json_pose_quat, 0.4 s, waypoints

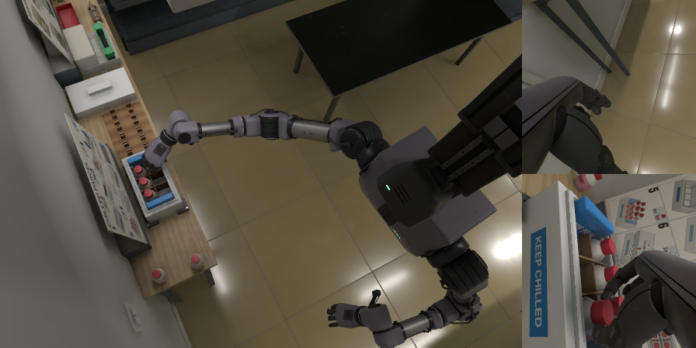R 588 -640 979, 40 -34 -85, 77 63 10, 18, tips 14 24 124, 22 68 125, 5 45 63, -12 43 55, -28 40 51. L 241 204 872, -22 25 -94, -67 66 33, 96, tips 15 12 123, 26 -105 124, 5 -106 125, -16 -106 122, -40 -102 103. Base. Camera 633 24 2369, -25 -28 -93, -84 53 7
{"right": {"position": [0.588, -0.640, 0.979], "rotation": [0.262, 0.422, 0.865, -0.068], "gripper": 0.018, "thumb": [0.014, 0.024, 0.124], "index": [0.022, 0.068, 0.125], "middle": [0.005, 0.045, 0.063], "ring": [-0.012, 0.043, 0.055], "little": [-0.028, 0.040, 0.051]}, "left": {"position": [0.241, 0.204, 0.872], "rotation": [0.052, 0.379, -0.910, -0.159], "gripper": 0.096, "thumb": [0.015, 0.012, 0.123], "index": [0.026, -0.105, 0.124], "middle": [0.005, -0.106, 0.125], "ring": [-0.016, -0.106, 0.122], "little": [-0.040, -0.102, 0.103]}, "base": [0.000, 0.000, 0.000]}

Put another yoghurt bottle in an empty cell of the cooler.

{"right": {"gripper": 0.022, "thumb": [0.014, 0.020, 0.124], "index": [0.023, 0.072, 0.125], "middle": [0.005, 0.043, 0.070], "ring": [-0.012, 0.040, 0.062], "little": [-0.028, 0.039, 0.055]}, "left": {"rotation": [0.056, 0.378, -0.911, -0.158]}}
